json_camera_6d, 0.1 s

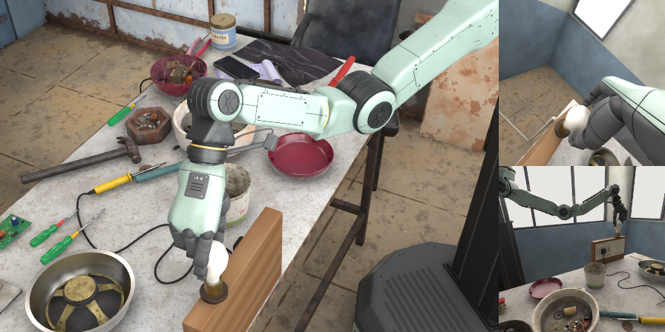R -66 149 1045, 3 75 66, -29 63 -72, 40, tips 19 16 149, 19 96 150, 8 53 78, -13 50 69. Camera 1104, -2 -75 -66
{"arm": {"position": [-0.066, 0.149, 1.045], "rotation": [0.956, 0.172, -0.238, -0.292, 0.634, -0.716], "gripper": 0.040, "thumb": [0.019, 0.016, 0.149], "index": [0.019, 0.096, 0.150], "middle": [0.008, 0.053, 0.078], "ring": [-0.013, 0.050, 0.069]}}

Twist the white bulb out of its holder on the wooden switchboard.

{"arm": {"position": [-0.065, 0.150, 1.045], "rotation": [0.839, 0.346, -0.421, -0.544, 0.559, -0.625], "gripper": 0.041, "thumb": [0.019, 0.015, 0.148], "index": [0.019, 0.098, 0.150], "middle": [0.008, 0.053, 0.085], "ring": [-0.013, 0.049, 0.076]}}
